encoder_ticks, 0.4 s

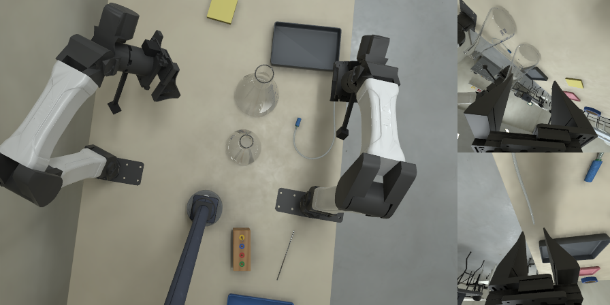R joints -2 6 111 49 90 -9, 368 -319 61, 23 0 -97, -12 99 -3, 36. L joints 17 -12 108 57 53 -19, 296 131 182, 16 -68 -72, 75 56 -35, 75. Camera 100 -47 984, 7 1 -100, 18 -98 0
2021,2119,3310,2611,3068,1943,36,2247,1909,3281,2699,2655,1827,75

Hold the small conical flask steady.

2023,2119,3315,2607,3068,1944,36,2323,1846,3360,2573,2570,1821,75
